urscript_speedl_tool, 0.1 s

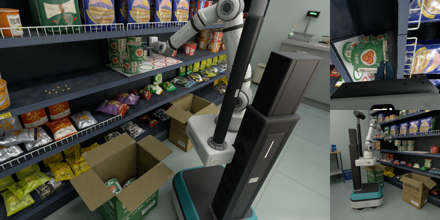R -113 268 1209, -62 11 78, -7 -99 8, 3. Base. Camera 1330, 4 52 85, 100 -8 0

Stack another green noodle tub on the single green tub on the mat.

speedl(in_tool([0.029, -0.002, 0.084, -0.13, -0.36, 0.04]), a=5)
rq_move(255)
set_base([0.000, 0.000, 0.00])
